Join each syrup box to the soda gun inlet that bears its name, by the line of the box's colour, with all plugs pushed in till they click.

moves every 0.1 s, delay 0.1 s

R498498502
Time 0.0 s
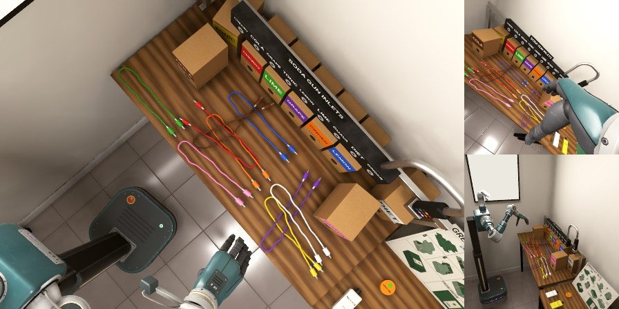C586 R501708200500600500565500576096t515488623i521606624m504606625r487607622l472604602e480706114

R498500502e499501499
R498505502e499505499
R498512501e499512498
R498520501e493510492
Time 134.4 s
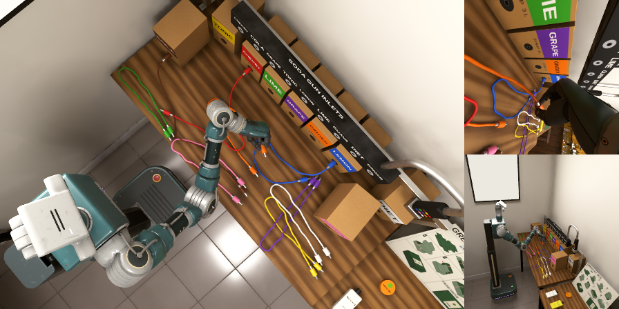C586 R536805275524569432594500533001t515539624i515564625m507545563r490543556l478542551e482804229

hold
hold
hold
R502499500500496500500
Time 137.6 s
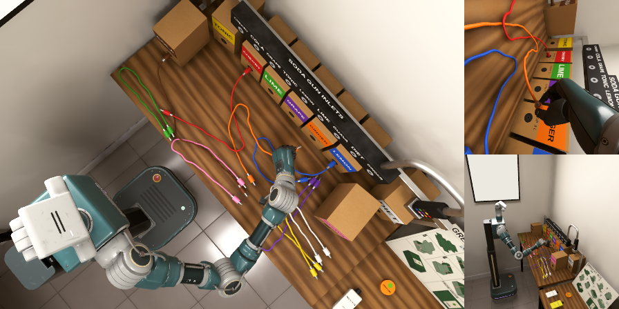C586 R564810271560570539446499584001t515539624i515564625m507545563r490543556l478542551e505793170

R515510514500490499500
R507505508500495499500
R502502503
hold
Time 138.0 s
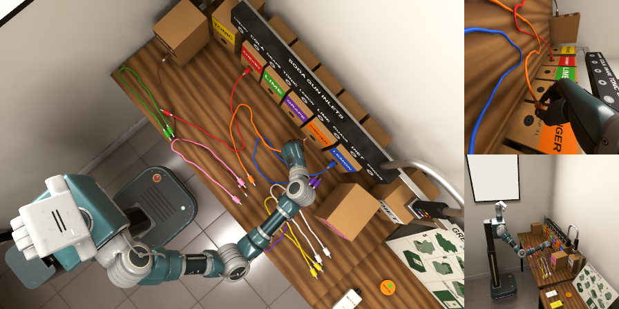C586 R571815277554570547434499575001t515539624i515564625m507545563r490543556l478542551e508792180

hold
hold
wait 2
R504504500498499502500
R509510500496499504500
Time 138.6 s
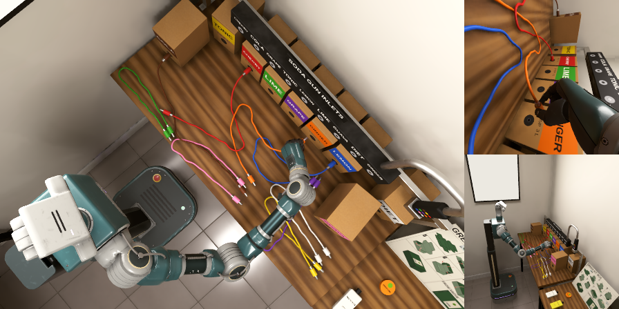C586 R571815277554570547434500575001t515539624i515564625m507545563r490543556l478542551e508791181

R514515500495499506500
R515516500494499506500
R513513503495499505500
R510509505496499503500
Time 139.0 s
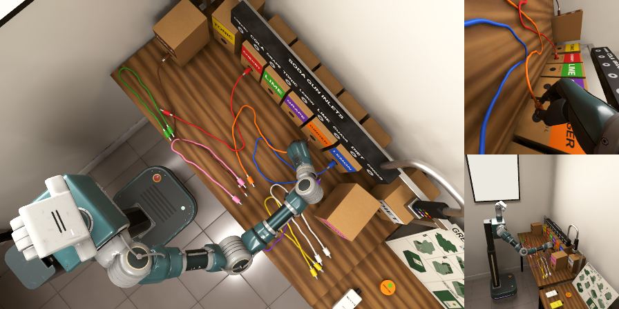C586 R576821277548576544433500575001t515539624i515564625m507545563r490543556l478542551e511789188

R506505506
R505501506
R505498504500501500500
R505497503
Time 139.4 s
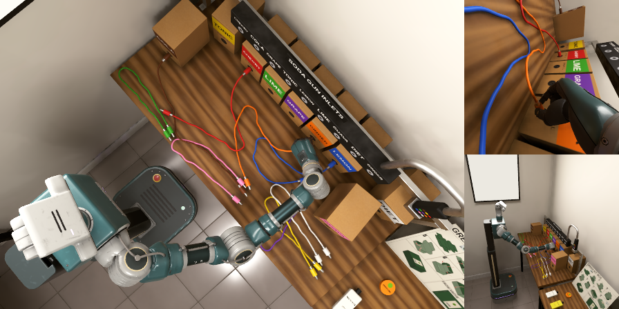C586 R580824279545579541432500574001t516539624i515564625m507545563r490543556l478542551e513785195

R505497504
R504499504
R504499504
R504500505
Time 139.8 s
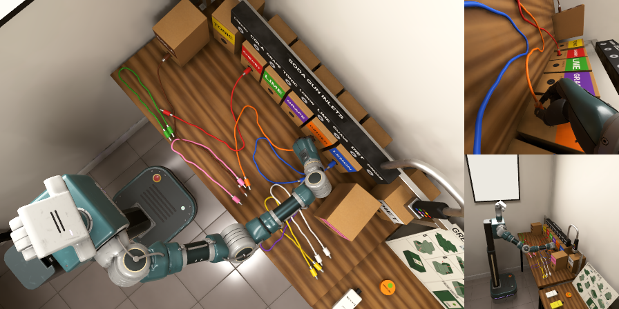C586 R581824280545580541433500574001t516539624i515564625m507545563r490543556l478542551e513784197

R504499504
R504499503
R504499502
R504498502t500532483i506468485
